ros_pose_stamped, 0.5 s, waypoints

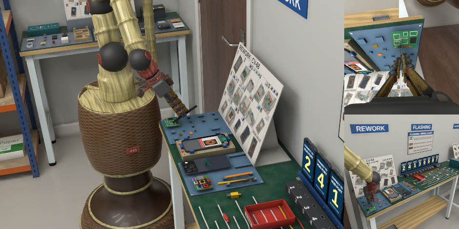R 388 171 859, 10 50 -86, -98 20 1, 5. Base. Camera 2009 -394 1782, -84 27 -48, 34 94 -7
pose: {position: {x: 0.3875, y: 0.1706, z: 0.8587}, orientation: {x: -0.609, y: 0.748, z: 0.170, w: 0.202}}
gripper: {position: 0.0049}
base: {forward: 0.0000, left: 0.0000, turn_left: 0.000}

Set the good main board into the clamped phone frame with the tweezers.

pose: {position: {x: 0.3958, y: 0.1710, z: 0.8784}, orientation: {x: -0.609, y: 0.748, z: 0.170, w: 0.203}}
gripper: {position: 0.0064}
